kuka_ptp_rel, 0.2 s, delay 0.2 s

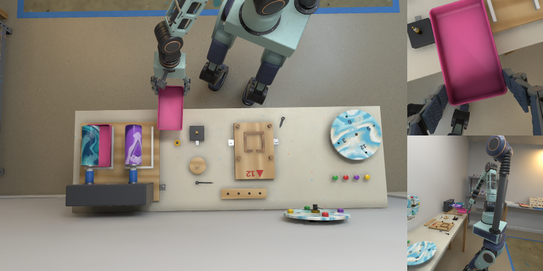R joints 51 12 18 130 16 27 -70, 401 -182 971, 28 4 -96, 38 -92 7, 89. Torso joints 372. Camera 614 37 2048, -10 -4 -99, -40 92 0

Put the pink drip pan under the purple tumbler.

PTP_REL {A1 4.62, A2 6.00, A3 0.26, A4 -5.25, A5 1.82, A6 -0.15, A7 -7.24}
GRIP(81.3)
